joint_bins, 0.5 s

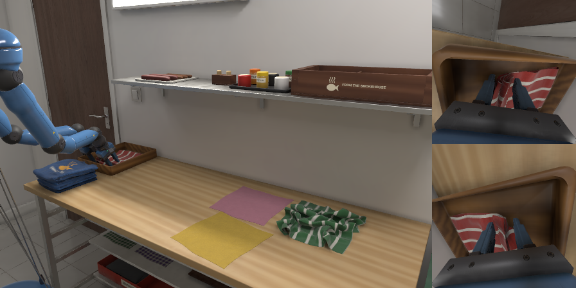R joints -19 24 64 -11 -63 -66, 655 -58 32, 46 -2 -89, -89 3 -46, 40. L joints -15 23 66 -6 -62 -76, 660 88 29, 46 -2 -89, 89 -4 46, 39. Torso joints 747. Base. Camera -595 -1553 724, 80 52 -30, 54 -84 -2

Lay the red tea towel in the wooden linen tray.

126 120 141 128 122 128 125 127 121 142 128 122 128 131 128 128 128 128
